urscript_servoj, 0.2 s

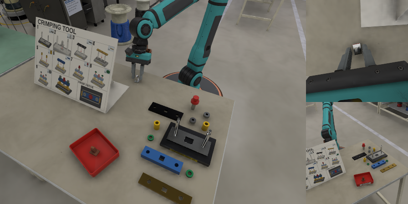R joints 25 -15 123 15 56 136, 524 -161 27, 33 8 -94, 21 -98 0, 28. Base. Camera 1091 219 564, -61 -31 -73, -48 88 3
servoj([0.4310, -0.2604, 2.1484, 0.2557, 0.9857, 2.3823])
rq_move(190)
set_base([0.000, 0.000, 0.0000])

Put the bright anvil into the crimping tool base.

servoj([0.4300, -0.2609, 2.1488, 0.2551, 0.9865, 2.3837])
rq_move(255)
